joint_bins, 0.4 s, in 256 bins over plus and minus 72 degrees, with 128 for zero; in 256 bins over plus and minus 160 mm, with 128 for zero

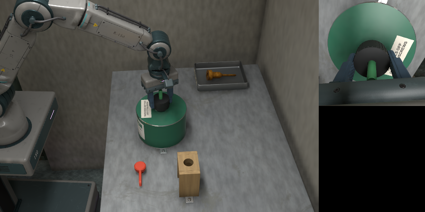R joints 1 30 10 92 -5 58 73, 596 63 143, 0 1 -100, -88 -47 0, 55. Torso joints 436. Camera 686 -874 993, -7 73 -68, 100 7 -3

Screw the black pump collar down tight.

114 127 108 128 139 127 204 105 128
